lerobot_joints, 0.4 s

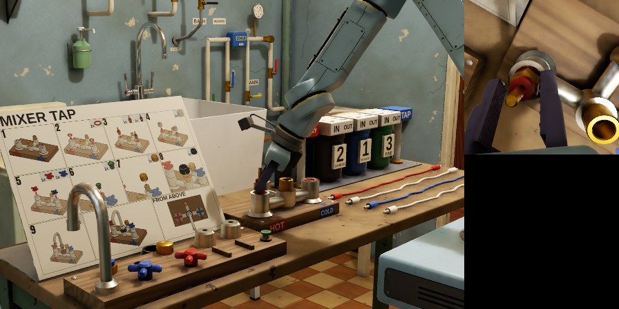R joints 29 43 40 123 -112 10 -115, 554 68 72, 39 30 -87, 61 -79 1, 35. Torso joints 536. Base. Camera -324 1041 399, 69 -69 -20, -71 -71 0
{"j1.pos": 29.1, "j2.pos": 42.9, "j3.pos": 40.3, "j4.pos": 123.4, "j5.pos": -112.3, "j6.pos": 9.6, "j7.pos": -114.8, "grip.pos": 49, "t1.pos": 535.6, "forward.pos": 0.0, "left.pos": 0.0, "turn_left.pos": 0.0}

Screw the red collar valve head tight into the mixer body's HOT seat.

{"j1.pos": 6.2, "j2.pos": 36.4, "j3.pos": 10.7, "j4.pos": 119.4, "j5.pos": -120.1, "j6.pos": -13.0, "j7.pos": -93.6, "grip.pos": 50, "t1.pos": 536.0, "forward.pos": 0.0, "left.pos": -0.1, "turn_left.pos": 0.0}
